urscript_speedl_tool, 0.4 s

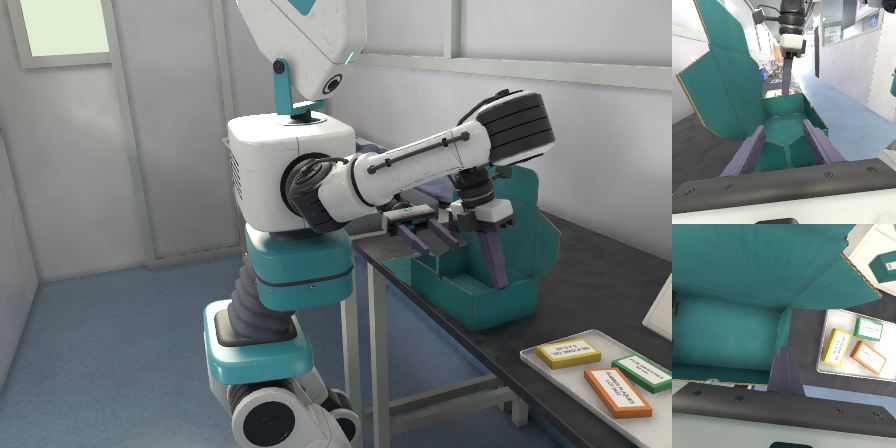R 295 479 1010, 26 96 -7, 41 -18 -90, 0. L 215 490 1225, 40 20 -90, -92 0 -40, 70. Base. Camera 575, -2 32 95, 100 5 0

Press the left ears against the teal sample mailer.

speedl(in_tool([-0.006, -0.008, 0.027, 0.00, 0.00, 0.00]), a=5) # right
rq_move(254) # right
speedl(in_tool([0.000, 0.000, 0.000, 0.00, 0.00, 0.00]), a=5) # left
rq_move(116) # left
set_base([0.000, 0.000, 0.000])
